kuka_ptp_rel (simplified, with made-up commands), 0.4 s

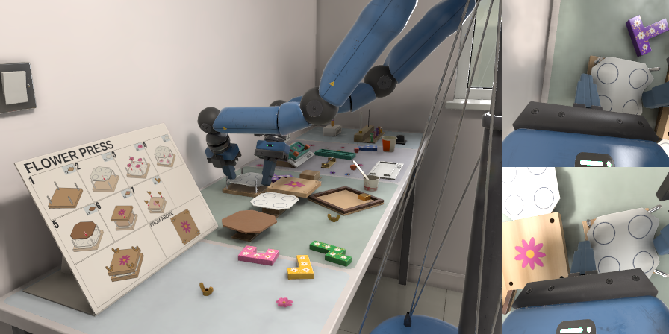R joints -42 36 45 27 -69 110, 465 250 35, -12 45 -88, 97 25 0, 0. L joints 18 26 61 28 -89 86, 590 274 35, 12 -46 -88, -97 -26 1, 0. Torso joints 749. Base. Camera -347 1221 443, 64 -71 -27, -75 -67 -2

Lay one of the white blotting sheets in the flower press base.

R: PTP_REL {A1 -0.21, A2 -0.75, A3 0.54, A4 0.00, A5 0.26, A6 0.11}
L: PTP_REL {A1 -0.03, A2 1.19, A3 -2.85, A4 0.03, A5 1.46, A6 -0.75}
